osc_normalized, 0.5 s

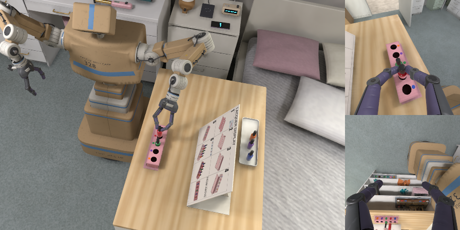R 371 -225 161, -2 26 -97, -100 -1 2, 89, tips 0 -53 146, 0 52 147. L 453 407 115, 68 -20 -71, -29 -96 0, 10, tips 0 13 146, 0 -14 146. Base. Camera 1257 553 1404, -57 -6 -82, -19 98 5

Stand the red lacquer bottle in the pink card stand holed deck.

[-0.001, 0.002, 0.001, 0.000, 0.000, 0.000, -0.40, 0.000, 0.000, 0.000, 0.000, 0.000, 0.000, -0.005, 0.001, -0.068, 0.000, 0.000, 0.000, 1.00, 0.000, 0.000, 0.000, 0.000, 0.000, 0.000, 0.000, 0.000, 0.000]
